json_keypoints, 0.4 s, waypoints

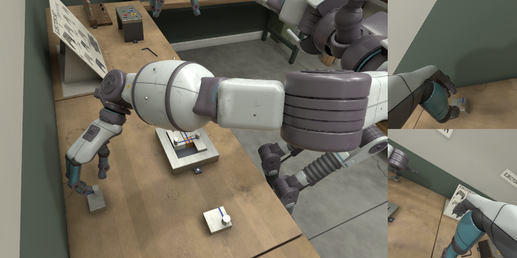R 625 -244 1198, 0 0 -100, 100 0 0, 119, tips 21 -14 152, 30 130 154, 6 130 155. L 914 246 961, 2 23 -97, -71 -68 -18, 33, tips 22 -31 153, 33 -84 155, 9 -85 154. Base. Camera 767 656 1559, -18 -67 -72, -98 19 7
{"right": {"points": [624.9, -243.8, 1317.5, 555.5, -243.7, 1197.5, 694.5, -243.8, 1197.6], "thumb": [21.3, -13.6, 151.9], "index": [30.0, 129.6, 153.6], "middle": [5.7, 130.3, 154.5]}, "left": {"points": [911.2, 218.5, 1077.2, 895.1, 228.3, 955.8, 932.9, 264.2, 965.2], "thumb": [21.5, -31.3, 153.3], "index": [33.4, -84.5, 154.6], "middle": [9.1, -84.7, 154.2]}, "base": [0.0, 0.0, 0.000]}

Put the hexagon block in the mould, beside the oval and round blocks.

{"right": {"points": [625.0, -243.5, 1317.5, 555.6, -243.5, 1197.4, 694.6, -243.5, 1197.5], "thumb": [21.2, -13.5, 151.9]}, "left": {"points": [911.9, 214.6, 1041.3, 896.4, 225.1, 919.8, 934.4, 261.3, 929.8], "thumb": [21.7, -30.9, 153.4], "index": [33.3, -84.8, 155.2], "middle": [9.0, -85.2, 154.7]}, "base": [0.1, 0.0, 0.000]}
